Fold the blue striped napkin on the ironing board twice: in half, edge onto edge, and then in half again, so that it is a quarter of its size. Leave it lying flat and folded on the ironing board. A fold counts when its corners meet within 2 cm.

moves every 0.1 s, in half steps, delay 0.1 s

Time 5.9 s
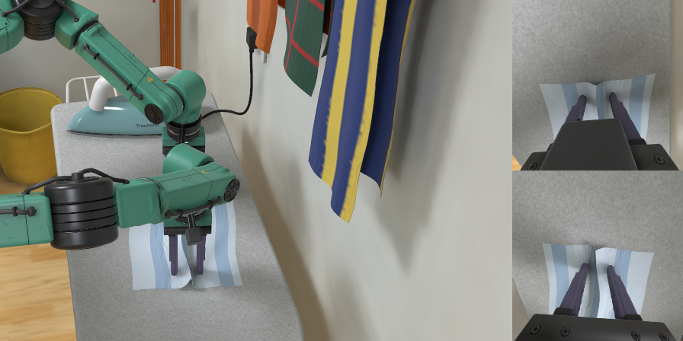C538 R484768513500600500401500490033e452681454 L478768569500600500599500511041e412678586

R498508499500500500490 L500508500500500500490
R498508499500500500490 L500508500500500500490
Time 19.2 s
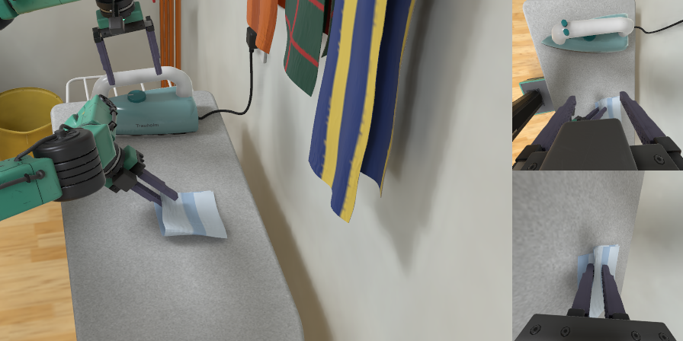C538 R473764557569570516569429516014e442686485 L453715591517598504596482522080e379691606

R487490494
R470480492500500500504
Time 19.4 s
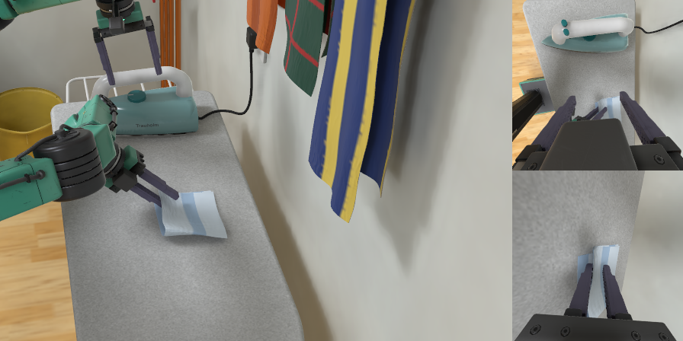C538 R473764557569570516569429516018e442686485 L453715591517598504596482522080e379691606

R455468489
R447460486
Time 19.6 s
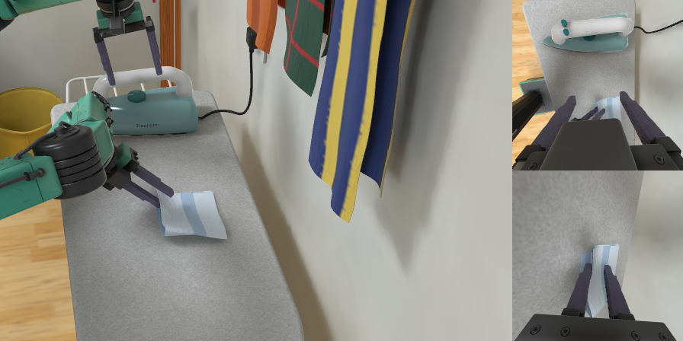C538 R469761556569571516569429516022e442685485 L453715591517598504596482522080e379691606

R467462478496502514500
R502470468491502535500
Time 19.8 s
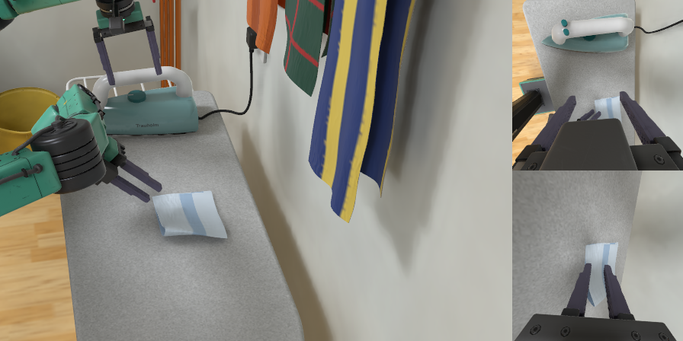C538 R463757555568571516569430516022e442682484 L453715591517598504596482522080e379691606

R531478461490500551500
R542482456489500560497
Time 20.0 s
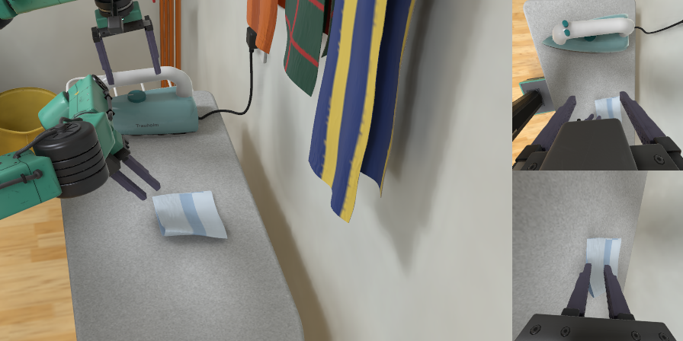C538 R466754550553584512582446519022e447680476 L453715591518598504596482522080e379691606

R541490453486500560500
R539496452487500559500
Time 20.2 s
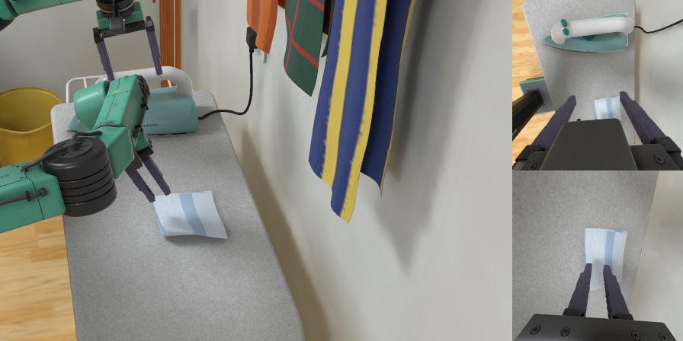C538 R471753545532594507592467521019e449683470 L454715590517598504596482522080e379691606

R535502458489500553500
R528506466491500542500
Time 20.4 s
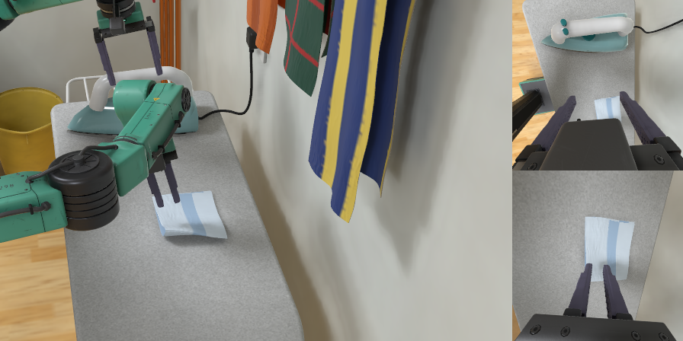C538 R475753541512599503597487521019e450686470 L453715590518598504596482522080e379691606

R517506475494498527500
hold
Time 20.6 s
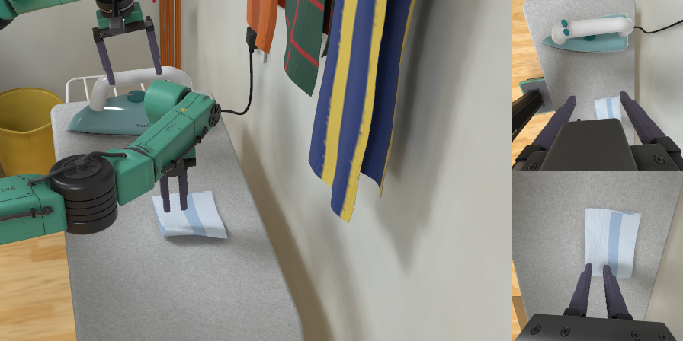C538 R477754538501600500598499522019e449688471 L453715591517598504596482522080e379691606

R499500494499500502500
hold
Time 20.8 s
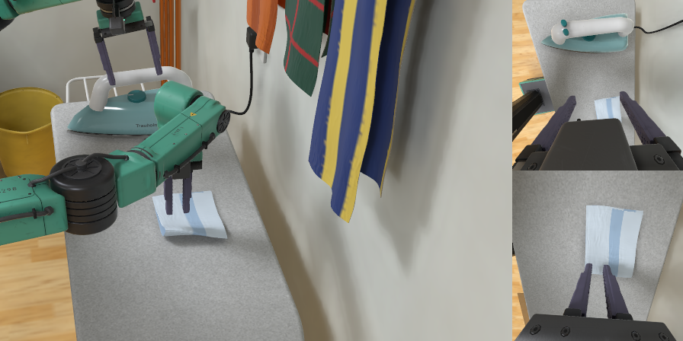C538 R477754538500600500597500522019e449689471 L453715591517598504596482522080e379691606

hold
R499502497
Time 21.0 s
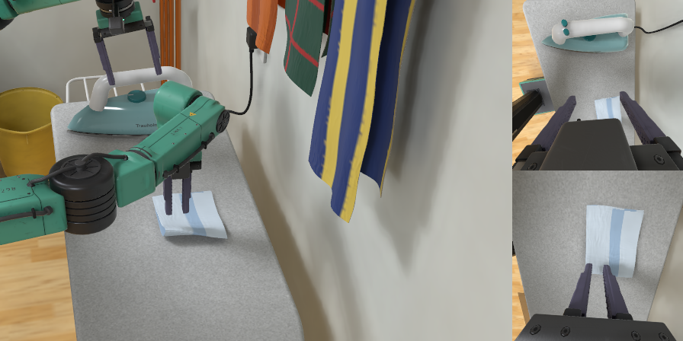C538 R477754538500600500598500522019e449689472 L453715591518598504596482522080e379691606

R500520493
R501538488
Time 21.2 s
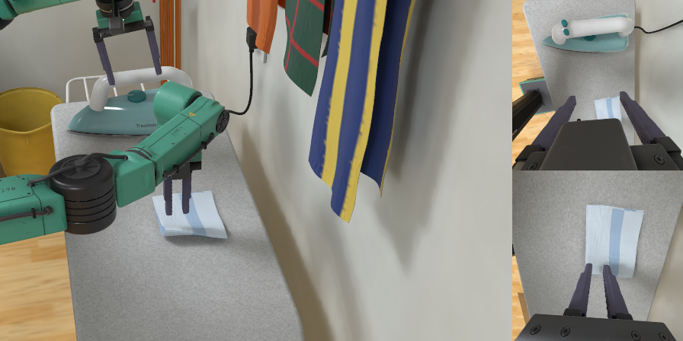C538 R477756538500600500597500522019e449690472 L453715591517598504596482522080e379691606

R503542481
R502538475
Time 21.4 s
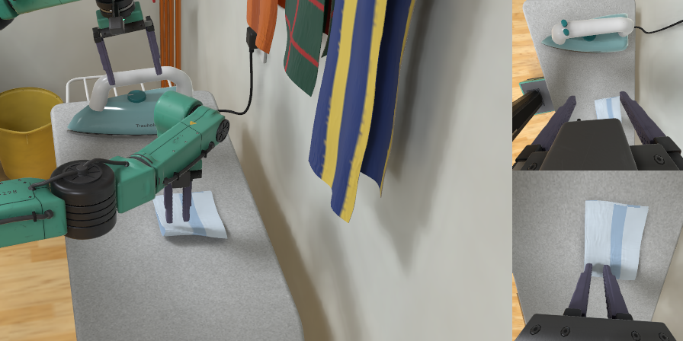C538 R478760536500600500597500522019e449692470 L453715591517598504596482522080e379691606

R502532475
R501528481
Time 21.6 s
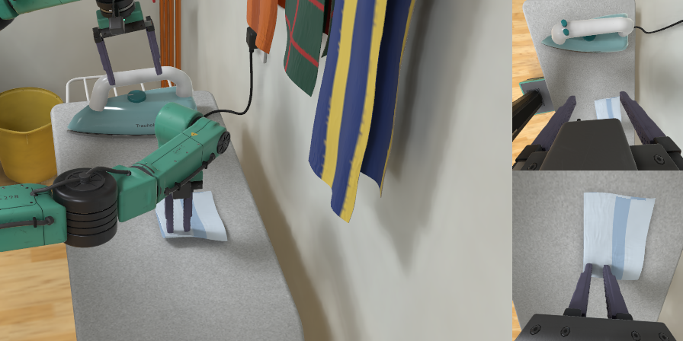C538 R478763534500600500597500522019e450693469 L453715591517598504596482522080e379691606

R499516490
hold
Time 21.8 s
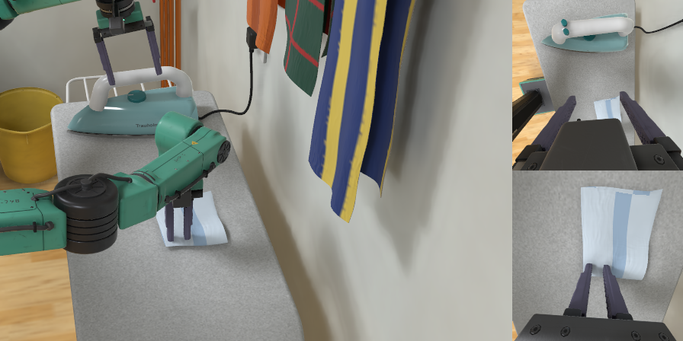C538 R478766533500600500597500522019e450694468 L453715590517598504596482522080e379691606

hold
hold
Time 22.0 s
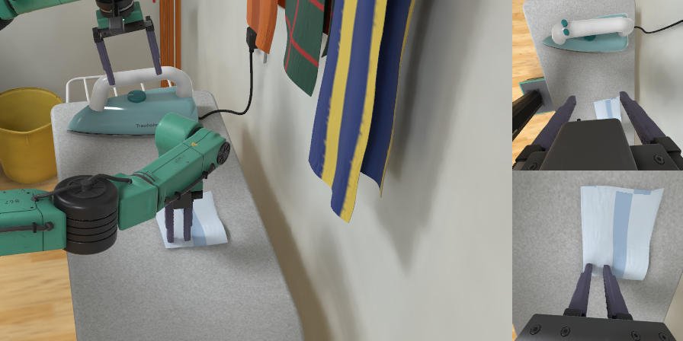C538 R478766533500600500597500522019e450694467 L453715591518598504596482522080e379691606

R499476497
R501452496500500500514
